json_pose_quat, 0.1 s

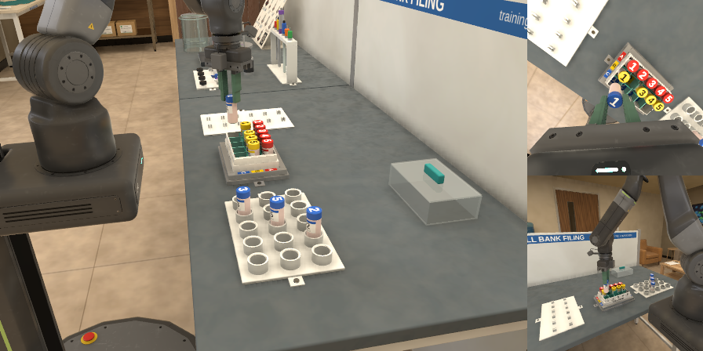R 391 216 160, 0 0 -100, 71 -70 0, 26. Base. Camera 288 -889 502, 14 88 -46, 98 -18 -3
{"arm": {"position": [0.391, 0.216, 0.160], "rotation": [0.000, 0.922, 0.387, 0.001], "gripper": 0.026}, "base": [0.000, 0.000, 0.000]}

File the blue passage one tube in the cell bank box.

{"arm": {"position": [0.391, 0.216, 0.157], "gripper": 0.021}}
